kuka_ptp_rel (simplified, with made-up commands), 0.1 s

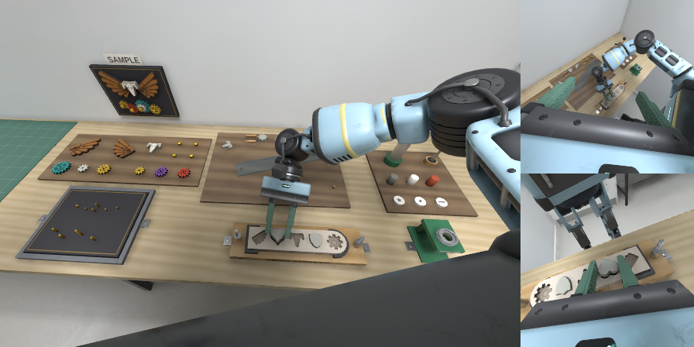R joints 115 25 -125 85 -28 77 -123, 370 -98 63, -76 35 -55, 41 91 0, 36. L joints 122 32 -40 110 -76 89 18, 401 59 529, 27 -72 -64, -94 -35 0, 110. Torso joints 430. Base. Head -11 51. Camera 176 -15 534, 62 -12 -78, -20 -98 0

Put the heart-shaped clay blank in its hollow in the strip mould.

R: PTP_REL {A1 -0.21, A2 0.12, A3 -0.06, A4 0.04, A5 -0.18, A6 -0.13, A7 -0.13}
R: GRIP(32.9)
